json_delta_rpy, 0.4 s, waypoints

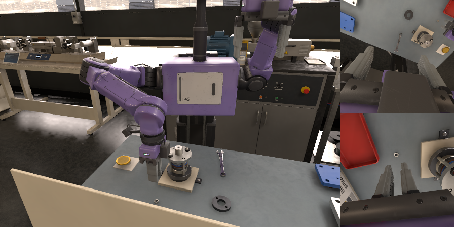R 538 -152 110, 1 0 -100, -98 22 -1, 19. L 490 121 465, 0 0 -100, 0 -100 0, 94. Base. Camera 1064 -57 557, -91 -7 -41, -7 100 -2

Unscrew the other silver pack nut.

{"right": {"position": {"x": -34.8, "y": 14.6, "z": 43.7}, "rotation": {"roll": -0.1, "pitch": 0.4, "yaw": -62.0}}, "left": {"position": {"x": 0.1, "y": 0.0, "z": 0.1}}}
